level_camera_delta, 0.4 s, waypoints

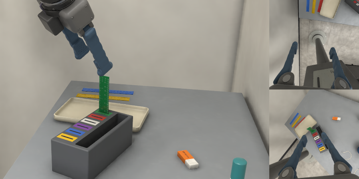R -74 235 754, 28 80 53, 69 22 -69, 57. L -327 143 1101, 0 100 0, -13 0 -99, 124. Camera 469, 2 37 93, 100 -4 0

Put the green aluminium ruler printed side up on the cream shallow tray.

R505546559515468458499
